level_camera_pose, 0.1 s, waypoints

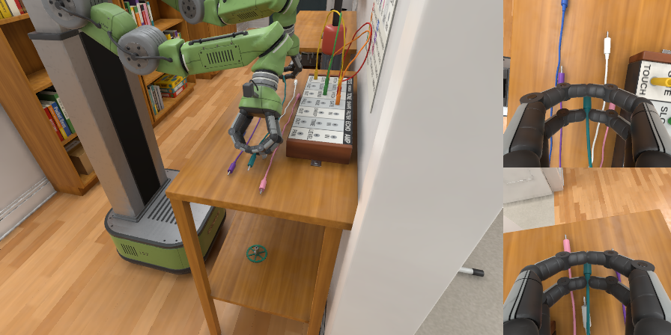R -15 375 527, -21 76 -61, -92 5 38, 0, tips 19 -5 131, 18 5 132, -18 9 131, -18 -8 131. L 93 357 953, 5 95 30, 99 0 -17, 0, tips 19 4 131, 18 -5 131, -18 -9 131, -18 10 131. Base. Camera 1183, -3 61 79, 100 4 0
R496594382479576439408505538000t500500500i500500500m500500500r500500500 L523589488505595530599500483000t500500500i500500500m500500500r500500500 B500500500

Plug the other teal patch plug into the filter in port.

R497590387484591463411502545000t500513490i500479485m500481488r500519488 L525589492502596527600500491000t500481484i500528475m500528478r500472477 B501500500
